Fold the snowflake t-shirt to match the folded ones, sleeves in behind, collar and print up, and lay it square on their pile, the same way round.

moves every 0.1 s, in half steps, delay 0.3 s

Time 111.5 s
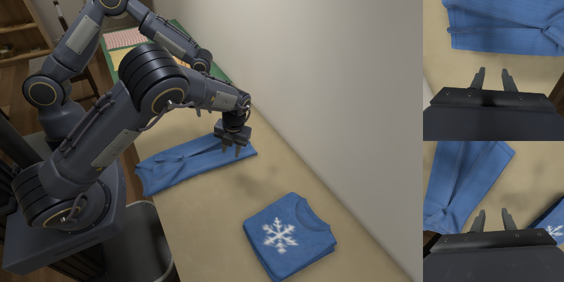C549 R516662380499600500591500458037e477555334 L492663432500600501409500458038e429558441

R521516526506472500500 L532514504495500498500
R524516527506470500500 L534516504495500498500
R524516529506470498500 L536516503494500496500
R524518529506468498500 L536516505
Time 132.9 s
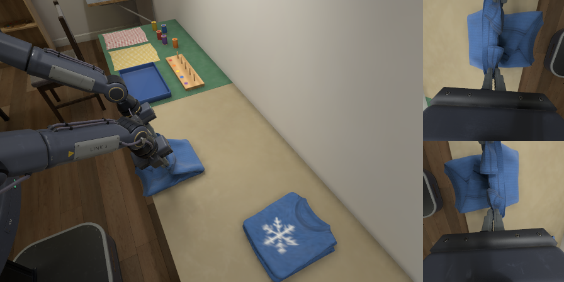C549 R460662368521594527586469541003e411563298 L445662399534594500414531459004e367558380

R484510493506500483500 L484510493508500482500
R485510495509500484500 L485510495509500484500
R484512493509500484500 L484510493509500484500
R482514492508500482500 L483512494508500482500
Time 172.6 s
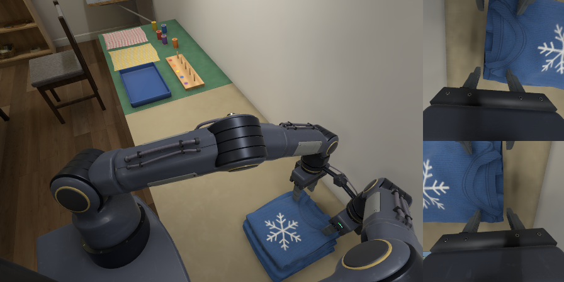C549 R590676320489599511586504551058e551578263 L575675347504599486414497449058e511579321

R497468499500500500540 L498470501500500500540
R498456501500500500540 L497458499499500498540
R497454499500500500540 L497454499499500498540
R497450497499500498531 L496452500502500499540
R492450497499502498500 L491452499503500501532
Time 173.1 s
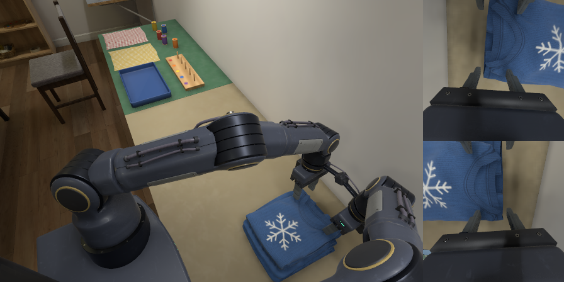C549 R590673320489599511586503551058e551576262 L575673347504599486414497449058e511578321

R487450494499502496500 L485450495503502501500
R482450488 L480450493502502499500e484470483
R476448484499500496500 L473450491
R473450481 L468452489502500499500
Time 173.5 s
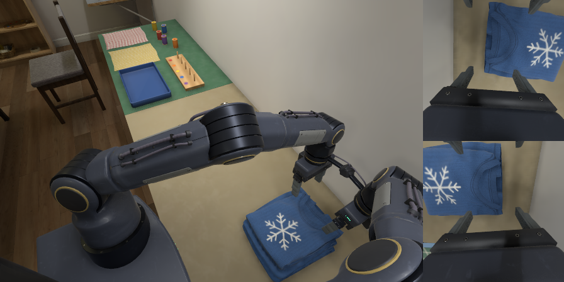C549 R590663319490599511586503551100e548569261 L574663346505599487414498449097e508571320

R468454478497502499500 L463456489504502500500
R465460477497502499500 L461460488
R465464477499500496500 L460466486
R465468477 L460470486502500499500
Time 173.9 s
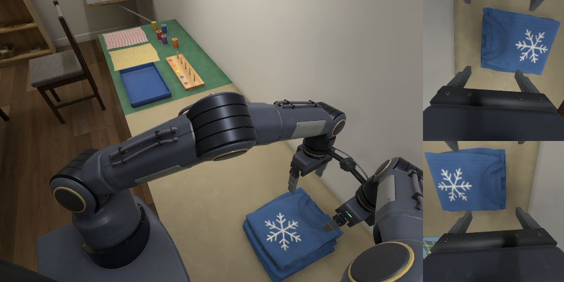C549 R585653316493599510586501550100e544560256 L569653345505599488414499449100e503563316

R468474478499500498500 L462474487
R471480481 L468480489502502499500
R482488488 L480488493
R492494497
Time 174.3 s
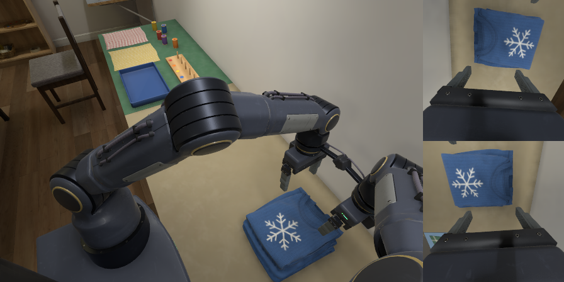C549 R579645311495599509587500550100e538551251 L561645342505599490413500450100e496554311

hold
L498500501
hold
hold
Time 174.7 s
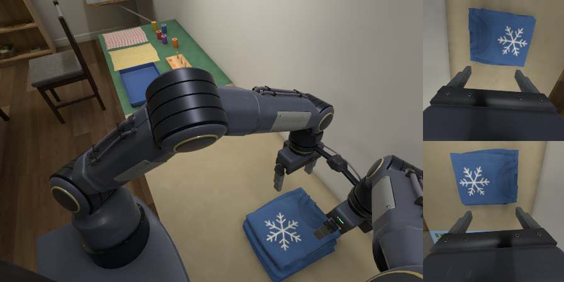C549 R575642309495599509587500550100e536547248 L557642340506599491413501451100e492550309

R486492486497502499500 L480492497e494494490
R472486472 L463486493501500502500e479482485
R462480464 L448480488503500501500e466472485
R458480459 L442480489e460468486
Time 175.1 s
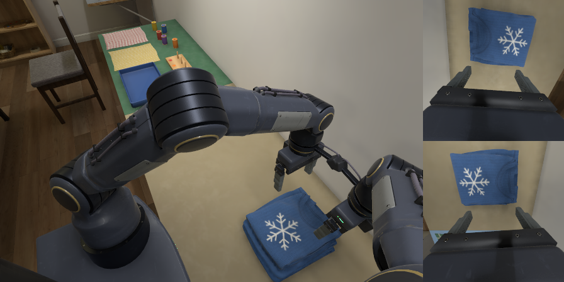C549 R575642309495599509587500550100e536547248 L557643340505599491413500451100e492550309

R454478454497500499500 L435478489503500501500e453466484
R451476448 L431476489e448464484
R448474445497498499500 L426474487
R445472444497500499500 L423472485503500503500
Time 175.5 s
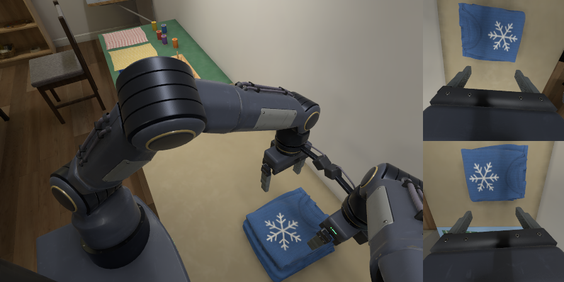C549 R567639300496600508587500549100e530542242 L546639338505600492413500451100e486544306

R447474448496500500500 L426474487
R450476449 L428476488e439474488
R453476452497500499500 L433478488501500502500
R457478457497500499500 L439478488
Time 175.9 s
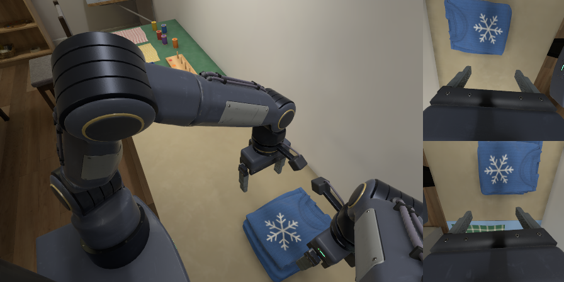C549 R557633289497600506587499549100e521535232 L531633335504600494413501451100e473536303

R462482464 L447480491503500503500
R468484470498500501500 L456484492
R482490481 L474492495
hold
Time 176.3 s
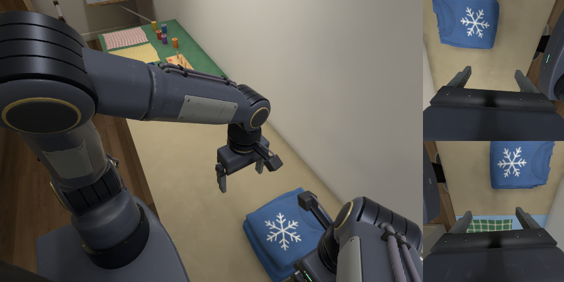C549 R548629279498600505587500549100e511531222 L517629332503600495413500451100e459530301

L498500501
hold
hold
R496498500
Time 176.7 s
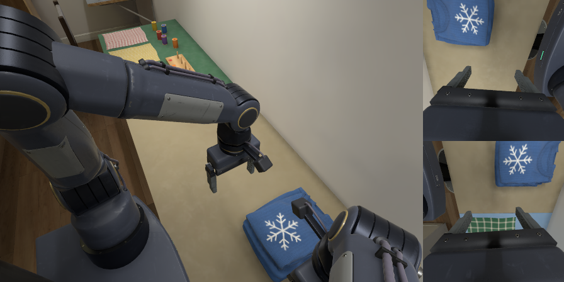C549 R545627276498600504587500549100e507529218 L513628331502600496413500451100e453529301

hold
hold
hold
hold
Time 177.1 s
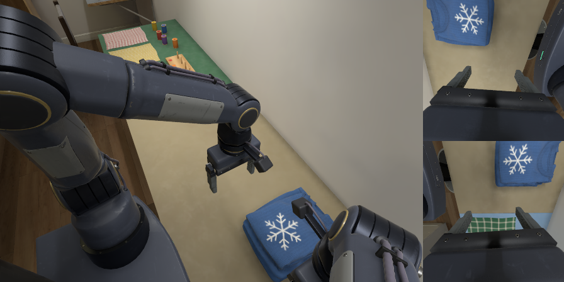C549 R545627276497600504587500549100e507529218 L513628331502600496413500451100e453529300

hold
hold
hold
hold
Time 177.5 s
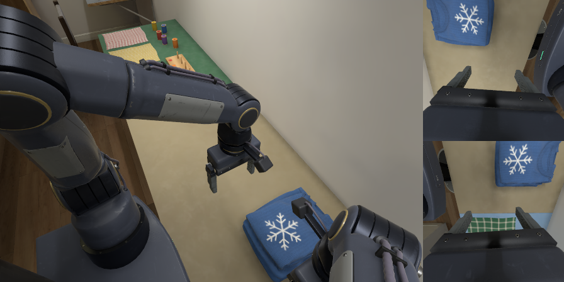C549 R545627276497600504587500549100e507529218 L513628331502600496413500451100e453529300

hold
hold
hold
hold
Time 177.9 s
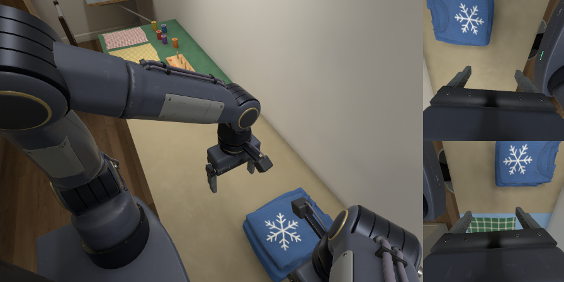C549 R545627276497600504587500549100e507529218 L513628331502600496413500451100e453529300

done
